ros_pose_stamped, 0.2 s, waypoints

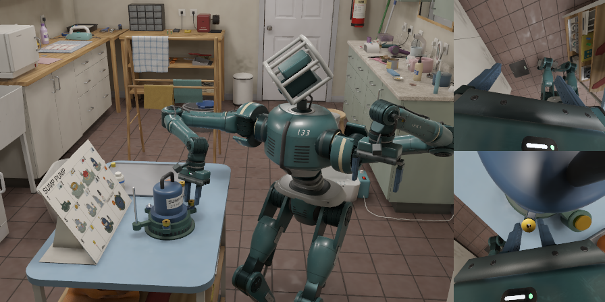R 400 -234 82, 20 1 -98, 6 -100 0, 33. L 331 402 318, 0 0 -100, 0 -100 0, 110. Base. Camera 1560 784 924, -74 -55 -39, -59 80 0
right_pose: {position: {x: 0.4004, y: -0.2336, z: 0.0817}, orientation: {x: -0.994, y: -0.032, z: -0.101, w: 0.003}}
right_gripper: {position: 0.0330}
left_pose: {position: {x: 0.3311, y: 0.4023, z: 0.3185}, orientation: {x: 1.000, y: 0.000, z: -0.002, w: 0.001}}
left_gripper: {position: 0.1100}
base: {forward: 0.0000, left: 0.0000, turn_left: 0.000}

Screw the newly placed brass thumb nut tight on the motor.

right_pose: {position: {x: 0.4014, y: -0.2346, z: 0.0816}, orientation: {x: -0.982, y: -0.159, z: -0.100, w: 0.016}}
right_gripper: {position: 0.0180}
left_pose: {position: {x: 0.3311, y: 0.4024, z: 0.3185}, orientation: {x: 1.000, y: 0.000, z: -0.002, w: 0.001}}
